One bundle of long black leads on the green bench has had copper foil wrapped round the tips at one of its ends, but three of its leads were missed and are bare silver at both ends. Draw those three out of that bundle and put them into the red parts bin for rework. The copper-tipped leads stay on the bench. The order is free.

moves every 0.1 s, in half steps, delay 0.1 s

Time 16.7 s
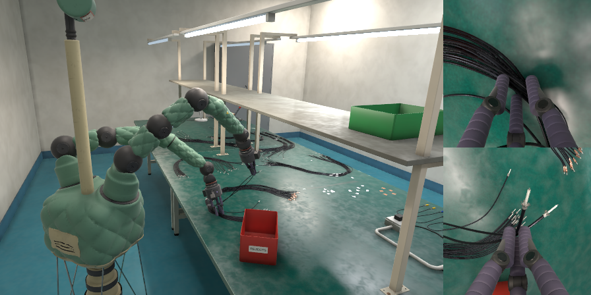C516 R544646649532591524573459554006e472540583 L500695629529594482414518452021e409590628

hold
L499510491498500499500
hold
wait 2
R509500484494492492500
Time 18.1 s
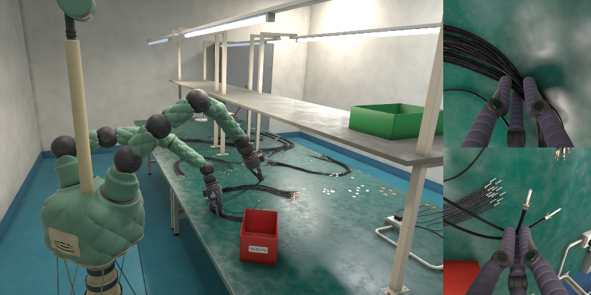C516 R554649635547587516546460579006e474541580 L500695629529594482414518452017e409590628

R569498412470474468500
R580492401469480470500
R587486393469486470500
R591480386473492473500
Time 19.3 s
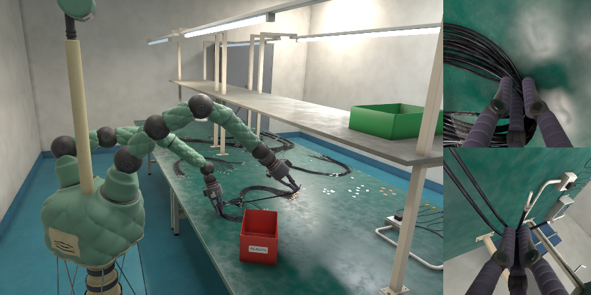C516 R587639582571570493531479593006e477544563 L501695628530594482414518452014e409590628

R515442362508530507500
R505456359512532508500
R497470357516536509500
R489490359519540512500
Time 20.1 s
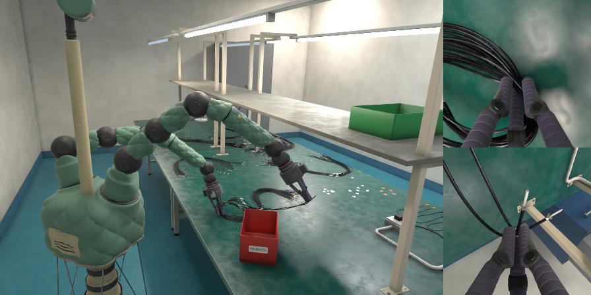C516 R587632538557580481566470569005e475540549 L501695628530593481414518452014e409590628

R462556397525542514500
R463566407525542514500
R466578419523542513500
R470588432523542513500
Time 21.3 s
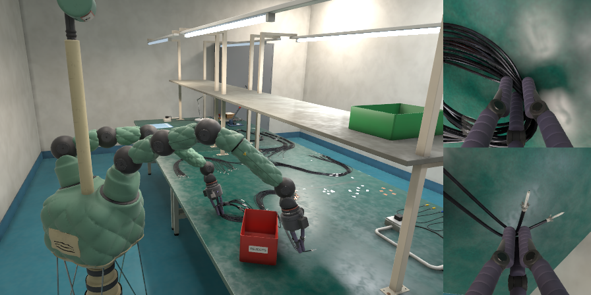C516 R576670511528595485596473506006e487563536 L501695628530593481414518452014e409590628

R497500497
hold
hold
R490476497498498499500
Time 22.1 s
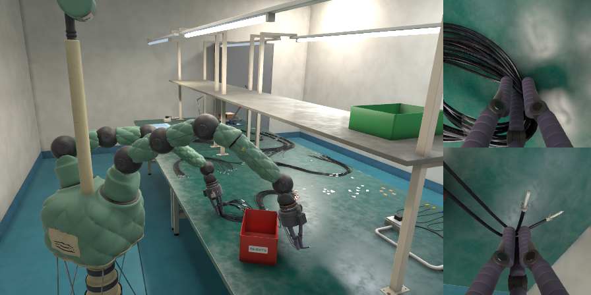C516 R573664510528595484596472507006e485559536 L501695628530593481414518452014e409590628

R420388496494494498500
R397406496
R378432494496500499500
R370466494498504501500
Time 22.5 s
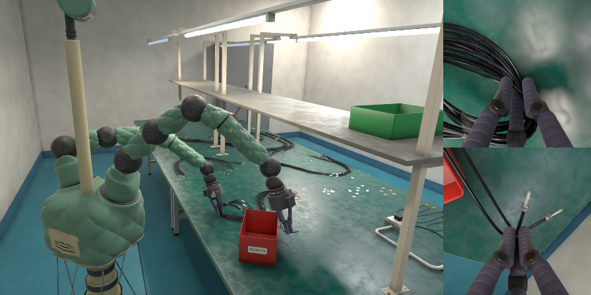C516 R560648510530594483595471511006e474542537 L501695628530593481414518452014e409590628

R371496492499508502500
R389532493501510502500
R412558492503510503500
R435580493503510503500
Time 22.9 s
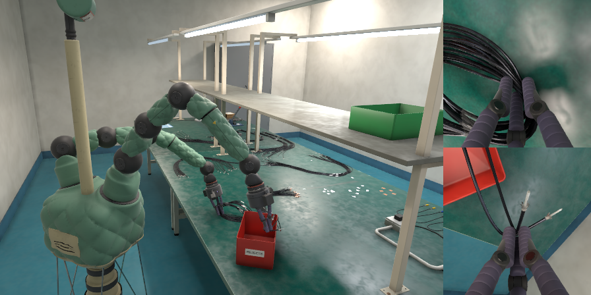C516 R542648509529594482596472506005e463531538 L501695628530593481414518452014e409590628

R454588494503510503500
R466582496503510503500
R476568495
R485542495502504501500
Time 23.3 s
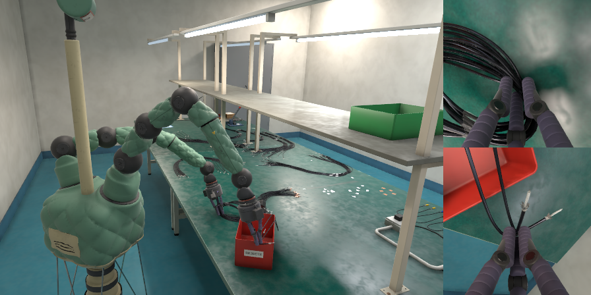C516 R535662508526595482596473501005e465535536 L501695628530593481414518452014e409590628

R490522497
hold
hold
hold
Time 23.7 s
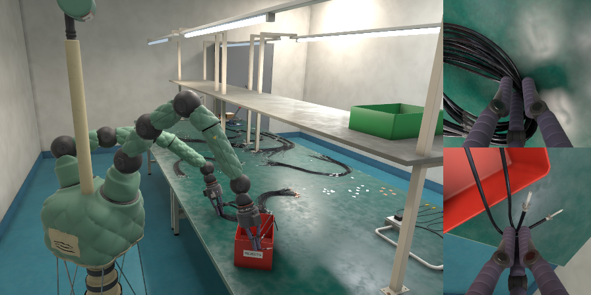C516 R534666508526595483596473499006e467538535 L501695628530593481414518452014e409590628

hold
R497498497499500502527
hold
hold
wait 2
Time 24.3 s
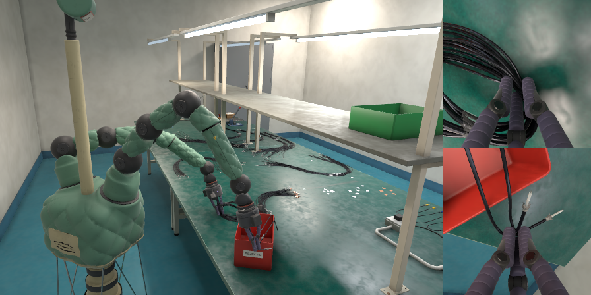C516 R534666508526595483596474499008e468538535 L501695628530593481414518452014e409590628

hold
hold
hold
R498484501501500498500
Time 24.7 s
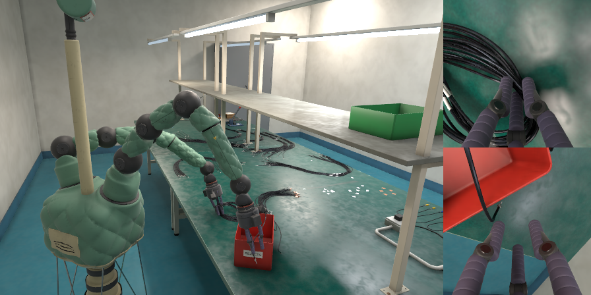C516 R533667508525595483597474499033e468538535 L501695628530593481414518452014e409590628

R498462501
R496432505501502496504
R495406509501504496500
R498398529503504497507
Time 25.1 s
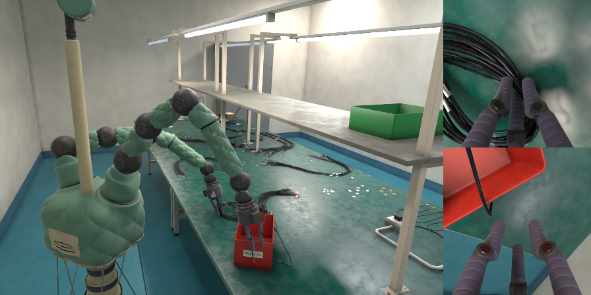C516 R533662508526595483596473499033e465535536 L501695628530593481414518452014e409590628

R504406556504502495500
R513428588506500495500
R522454613506498495500
R527474632507496496504
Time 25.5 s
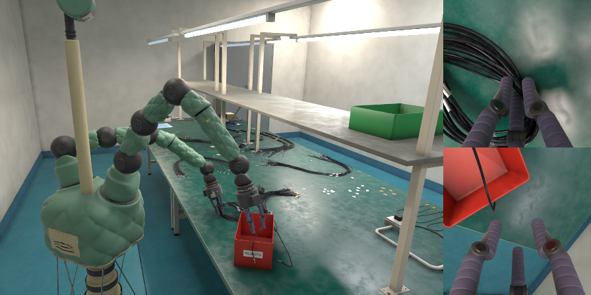C516 R534648515529594484595470497040e457527540 L501695628530593481414518452014e409590628

R528486640507494496500
R530490643507494496500
R529490645507494496500
R529490645507492496504
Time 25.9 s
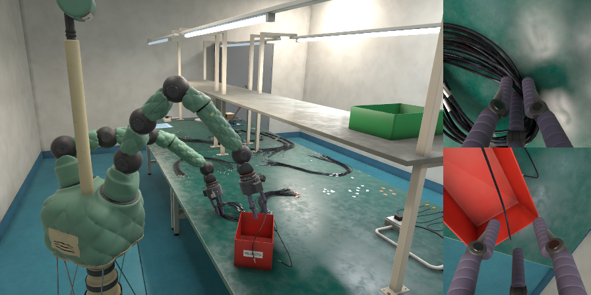C516 R539645536531594488595469498044e457526546 L501695628530593481414518452014e409590628

R527494646507492496500
R527500644507492496500
R527510644507492496500
R525520644507490498500
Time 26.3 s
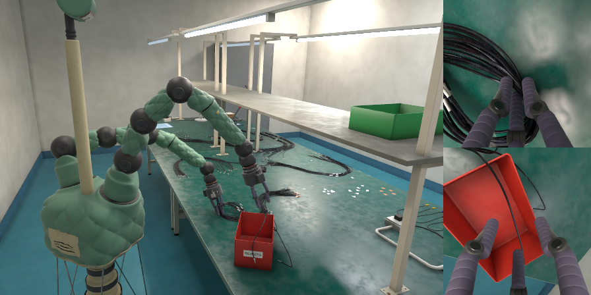C516 R544644560533594492594467501048e460527551 L501695628530593481414518452014e409590628

R523532643507488498500
R521538636506486500500
R517544629506486500500
R514542611504488499500
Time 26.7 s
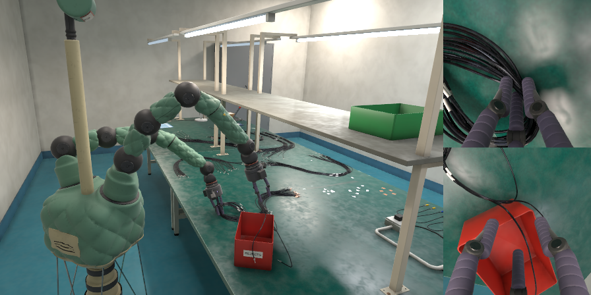C516 R548649582534594497594466505048e466533559 L501695628530593481414518452014e409590628

R512534591504490499500
R508522563
R504510537502496499500
R500504515
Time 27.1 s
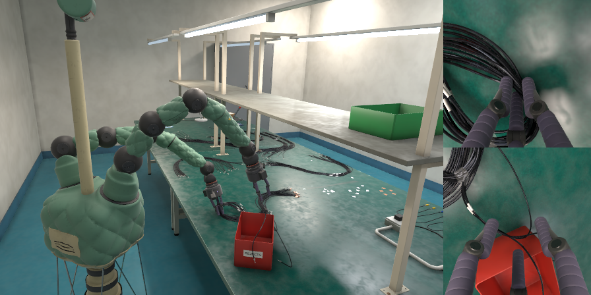C516 R551655598534594501594466510048e472539566 L501695628530593481414518452014e409590628

hold
hold
hold
R483512501499498502500
R467528505499496504500
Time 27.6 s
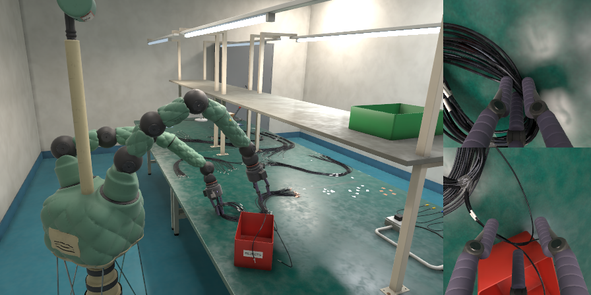C516 R551656600534594502593466510048e472540567 L501695628530593481414518452014e409590628

R448550507498494506500
R436564512500492508500
R429576512499490510500
R432580511499490510500e523530515
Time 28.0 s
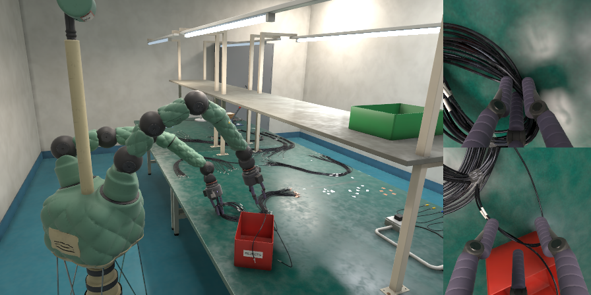C516 R545663601532595502594469513048e473542567 L501695628530593481414518452014e409590628

R447576509498492508500
R464568508498494506500
R482562505
R495558503
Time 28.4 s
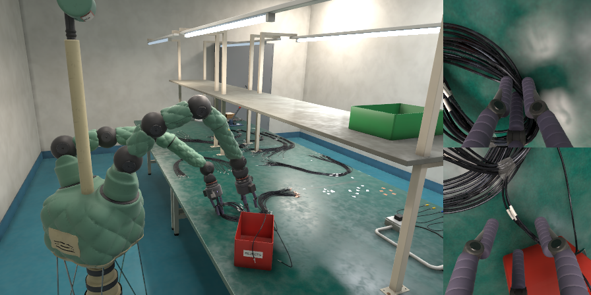C516 R536675603527596502595473518048e476547570 L501695628530593481414518452014e409590628

R504558501
R510556501
R510552501
R510546501500500500476
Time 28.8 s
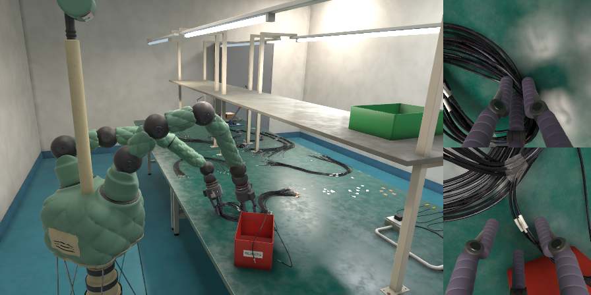C516 R536685603526597502595474519048e480554572 L501695628530593481414518452014e409590628

R510530501
R508514500500500500460
R508502500501500498460
R508496500501500498460
